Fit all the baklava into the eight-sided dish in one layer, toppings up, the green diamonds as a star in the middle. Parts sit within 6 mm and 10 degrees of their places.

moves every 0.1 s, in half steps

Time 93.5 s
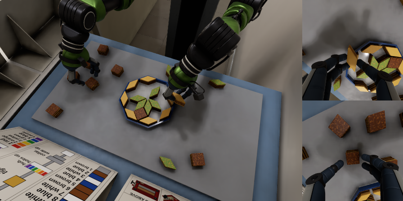C564 R437629341500600500561500579043t500470646i512529647m488529647e482590433 L521624321501600500410500457017t500517645i512479647m488488646e584591395

L439502614
L446506600500498502500
L457508580500496502500
L470508555
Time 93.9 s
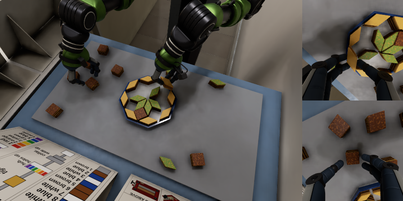C564 R437629341500600500561500579043t500470646i512529647m488529647e482590432 L512625336500600500410500455017t500517645i512479647m488488646e588592402

L483504530500496500500
L494502513
hold
hold
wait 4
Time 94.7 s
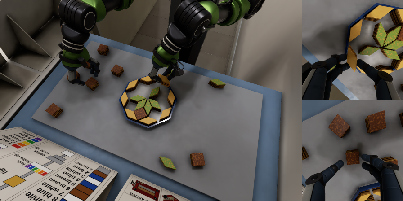C564 R437629341500600500561500579043t500470646i512529647m488529647e482590432 L510626339500600500411500454017t500517645i512479647m488488646e588592403

L502500502
R502498500 L504500501
R504498499
L502500500
hold
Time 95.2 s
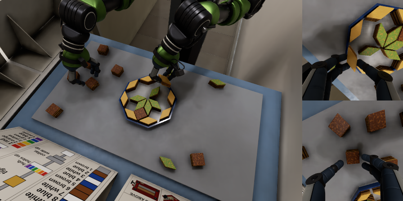C564 R437629341500600500561500579043t500470646i512529647m488529647e482590432 L511626339500600500411500454017t500517645i512479647m488488646e588592403

hold
hold
R502518502t500498500i500502500m500502500 L501502504500504500500
R502536502 L501506506500508500500
R502544502t500498500i500502500m500502500 L501514506
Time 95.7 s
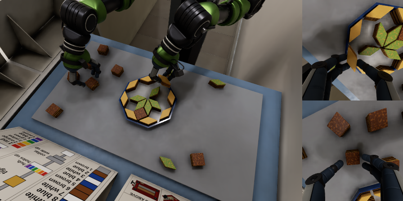C564 R438632341500600500561500579045t500469646i512530647m488530647e483590433 L510626339500600500410500456017t500517645i512479647m488488646e588592403

R502534502 L501522504
R502520502 L500528502
L500530502
R500502502500502500500 L502530502
